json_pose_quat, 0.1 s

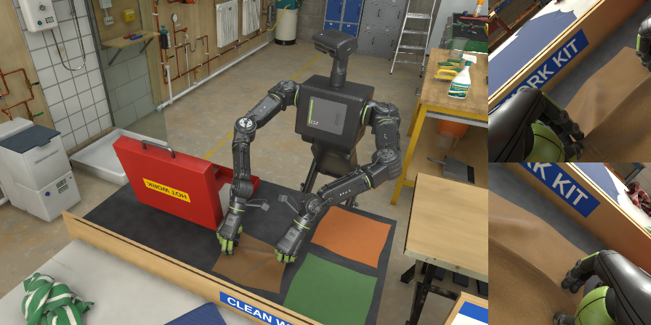R 696 -79 16, 0 1 -100, 100 9 0, 32, tips 15 23 125, 23 70 125, 7 71 126, -10 40 66, -22 39 60. L 680 109 60, 1 -10 -100, -99 13 -2, 0, tips 17 -32 123, 24 -45 124, 5 -42 123, -10 -43 56, -22 -42 51. Base. Camera 1428 435 996, -70 -45 -56, -54 84 1
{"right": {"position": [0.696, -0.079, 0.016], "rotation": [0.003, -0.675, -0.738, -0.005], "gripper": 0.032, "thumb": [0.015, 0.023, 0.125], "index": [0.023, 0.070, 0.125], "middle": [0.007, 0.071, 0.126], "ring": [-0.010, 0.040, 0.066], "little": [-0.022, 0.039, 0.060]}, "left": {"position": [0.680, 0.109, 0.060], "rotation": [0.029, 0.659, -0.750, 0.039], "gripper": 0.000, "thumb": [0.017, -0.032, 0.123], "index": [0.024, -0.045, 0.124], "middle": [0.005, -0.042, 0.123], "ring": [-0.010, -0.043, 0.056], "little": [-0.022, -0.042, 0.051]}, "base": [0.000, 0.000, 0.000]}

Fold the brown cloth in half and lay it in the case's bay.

{"right": {"position": [0.695, -0.079, 0.014], "rotation": [0.004, -0.675, -0.738, -0.003], "gripper": 0.024, "thumb": [0.015, 0.028, 0.124], "index": [0.023, 0.066, 0.125], "middle": [0.007, 0.065, 0.125], "ring": [-0.010, 0.040, 0.065], "little": [-0.021, 0.039, 0.060]}, "left": {"thumb": [0.017, -0.049, 0.117], "index": [0.020, -0.037, 0.120], "middle": [0.005, -0.036, 0.119], "ring": [-0.011, -0.043, 0.055], "little": [-0.022, -0.041, 0.051]}}
